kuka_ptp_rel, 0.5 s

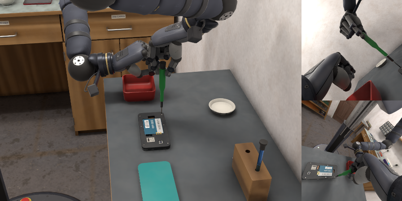R joints 71 12 -96 56 118 -88 -125, 481 -37 1020, -4 11 -99, -95 30 8, 0, tips 14 38 124, 17 62 125, 7 45 62, -10 43 56, -22 42 51. L joints 19 19 -85 80 -77 -87 107, 475 78 961, 84 22 -49, -51 4 -86, 0, tips 21 -44 81, 17 -48 124, 6 -44 74, -10 -40 66, -23 -38 60. Torso joints 921. Base. Camera 509 -868 1489, -6 83 -56, 100 7 -1

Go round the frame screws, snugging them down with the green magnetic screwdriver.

R: PTP_REL {A1 -0.09, A2 -0.31, A3 0.04, A4 -0.59, A5 -0.05, A6 -0.12, A7 -0.25}
R: GRIP(0.0)
